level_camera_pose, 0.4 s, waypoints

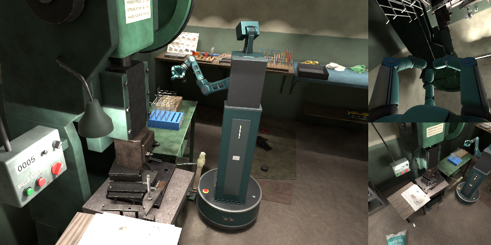R -63 633 1900, -42 9 -90, 53 -78 -33, 16, tips 0 -16 136, 14 8 137, -14 8 137. Base. Camera 1754, 1 47 88, 100 -3 0
R484658725458509410553422467016t500500500i500500500m500500500 B500500500

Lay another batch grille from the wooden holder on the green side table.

Rm501500500 B579499491
